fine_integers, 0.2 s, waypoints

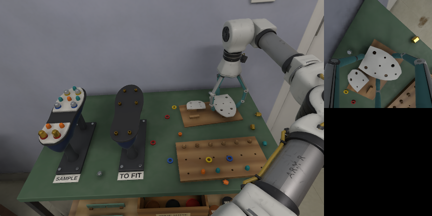R 709 -405 38, 0 1 -100, -99 -12 0, 96, tips 0 -53 199, 48 28 199, -48 28 199. Base. Camera 87 -177 590, 74 3 -67, -2 -100 -6
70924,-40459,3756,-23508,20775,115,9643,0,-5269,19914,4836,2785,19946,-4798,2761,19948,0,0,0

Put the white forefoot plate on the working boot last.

70616,-39299,6065,-24726,19266,88,8182,0,-4261,19805,3197,1915,19846,-3268,1916,19831,1,7,2
